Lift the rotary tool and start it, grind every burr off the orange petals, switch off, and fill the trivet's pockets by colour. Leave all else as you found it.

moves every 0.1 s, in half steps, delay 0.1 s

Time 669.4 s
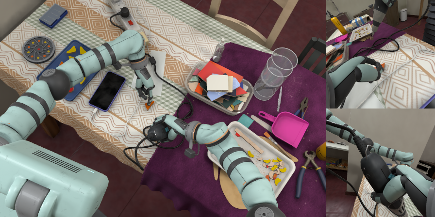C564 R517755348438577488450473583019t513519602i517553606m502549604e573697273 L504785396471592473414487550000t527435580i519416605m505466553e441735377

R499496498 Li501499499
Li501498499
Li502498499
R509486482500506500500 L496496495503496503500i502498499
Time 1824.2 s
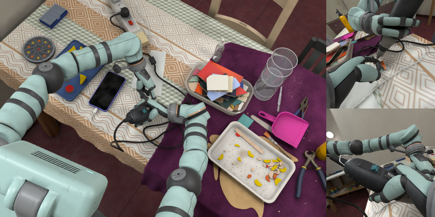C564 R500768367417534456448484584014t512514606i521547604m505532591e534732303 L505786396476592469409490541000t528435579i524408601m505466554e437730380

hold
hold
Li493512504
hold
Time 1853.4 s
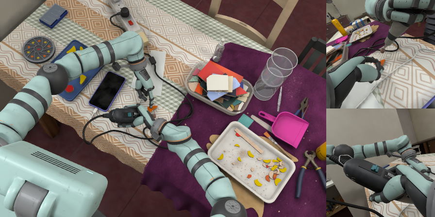C564 R489764365405531493488484598013t512514606i521547604m505533591e561731284 L504786396473592472414491551000t528434579i523407601m505466554e441730379

R498500504
R498498501
hold
Li493518504
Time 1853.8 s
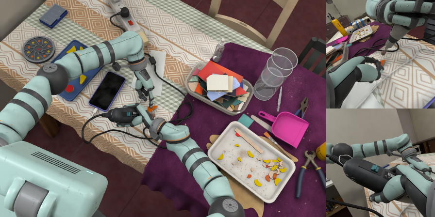C564 R488764366405531493488484598013t512514606i521547604m505533591e560732284 L504786396473592472414491551000t528434579i523407602m505466554e441730379

Li493517504
hold
hold
hold
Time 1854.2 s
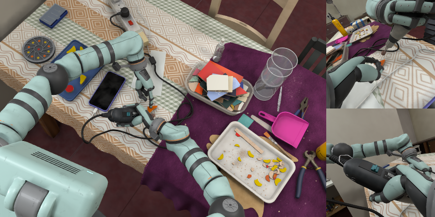C564 R488764366405531493488484598013t512514606i521547604m505533591e560732284 L504786396473592472414491551000t528434579i523407602m505466554e441730379

R500496503
Li494517503
hold
hold
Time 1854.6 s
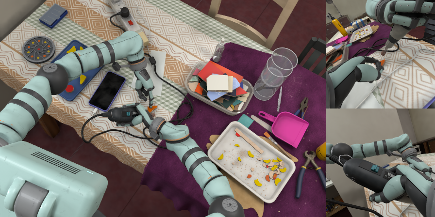C564 R488764367405531493488484598013t512514606i521547604m505533591e560732284 L504786396473592472414491551000t528434579i523407602m505466554e441730379

hold
R500504503502498499500 Li494517504
R500510506503496497500
R498512507
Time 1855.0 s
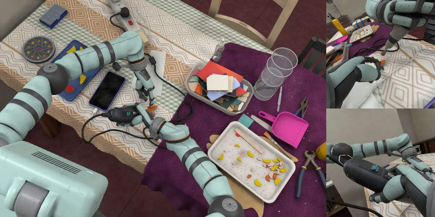C564 R488765367405531493487483598013t512514606i521547604m505533591e560732285 L504786396473592472414491551000t528434579i524408602m505466554e441730379

R495508507500498497500
R494504505
R495500504
hold
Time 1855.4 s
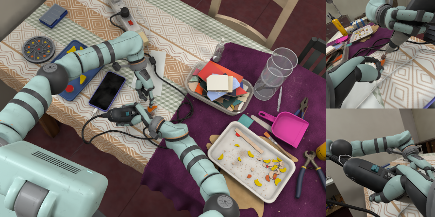C564 R488767368406533492485482597013t512514606i521547604m505533591e557733286 L504786396473592472414491550000t528434579i524407602m505466554e441730379

R497498500 Li494518504
hold
hold
Li494516504
